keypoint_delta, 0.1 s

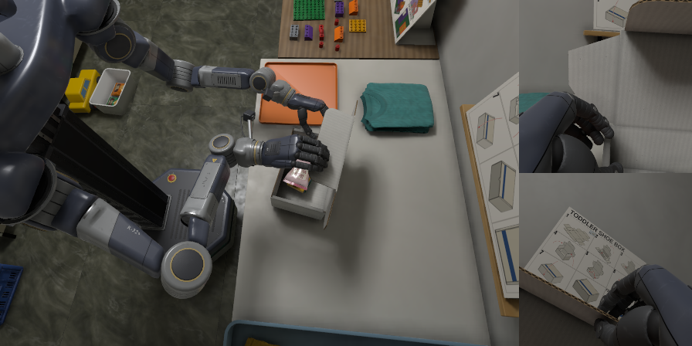R 94 655 318, 88 47 -10, 45 -88 -15, 0, tips 17 45 121, 21 59 125, 4 60 124, -13 60 123, -28 66 109. L 118 805 464, 32 64 -70, -93 37 -8, 29, tips 15 -26 124, 21 -69 125, 4 -70 126, -12 -70 122, -27 -72 109. Base. Camera 901, -8 92 39, 100 8 0

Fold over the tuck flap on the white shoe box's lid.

R502506499485522505492516503t500499499i500503500m500501499r500500499l500504500 L501503500496502501504498502t495503500i500500500m500500500r500500500l500500500 B500500500
